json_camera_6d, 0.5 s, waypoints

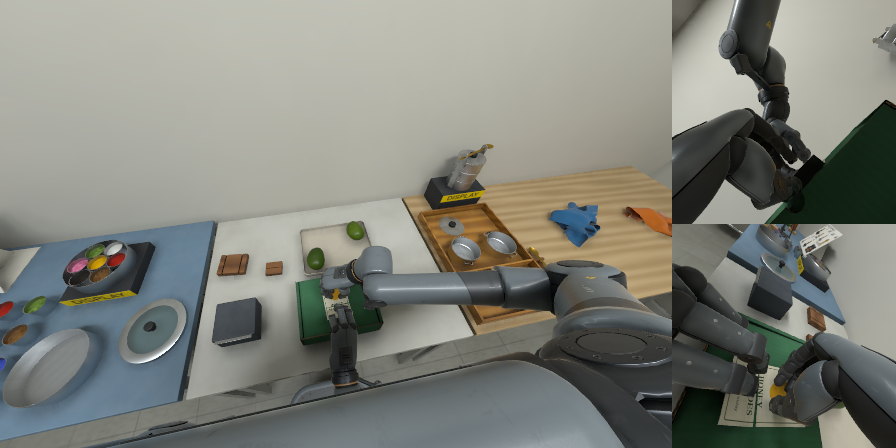R -2 217 691, 3 64 77, -98 -13 15, 13, tips 17 31 124, 25 60 124, 6 60 124, -13 40 67. L 12 257 638, -23 -37 90, -8 93 36, 21, tips 18 -24 123, 25 -62 124, 6 -62 124, -13 -42 61. Base. Camera 771, 0 -63 -77
{"right": {"position": [-0.002, 0.217, 0.691], "rotation": [-0.200, 0.756, -0.623, -0.979, -0.133, 0.152], "gripper": 0.013, "thumb": [0.017, 0.031, 0.124], "index": [0.025, 0.060, 0.124], "middle": [0.006, 0.060, 0.124], "ring": [-0.013, 0.040, 0.067]}, "left": {"position": [0.012, 0.257, 0.638], "rotation": [0.970, -0.007, 0.245, -0.085, 0.928, 0.362], "gripper": 0.021, "thumb": [0.018, -0.024, 0.123], "index": [0.025, -0.062, 0.124], "middle": [0.006, -0.062, 0.124], "ring": [-0.013, -0.042, 0.061]}, "base": [0.000, 0.000, 0.000]}

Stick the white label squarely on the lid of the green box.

{"right": {"position": [0.001, 0.221, 0.696], "rotation": [-0.200, 0.755, -0.624, -0.979, -0.130, 0.158], "gripper": 0.015, "thumb": [0.016, 0.033, 0.123], "index": [0.025, 0.064, 0.125], "middle": [0.006, 0.065, 0.126], "ring": [-0.013, 0.040, 0.067]}, "left": {"position": [0.014, 0.267, 0.629], "rotation": [0.969, -0.006, 0.246, -0.086, 0.929, 0.360], "gripper": 0.023, "thumb": [0.015, -0.024, 0.123], "index": [0.025, -0.063, 0.125], "middle": [0.006, -0.063, 0.124], "ring": [-0.013, -0.040, 0.067]}, "base": [0.000, 0.000, 0.000]}
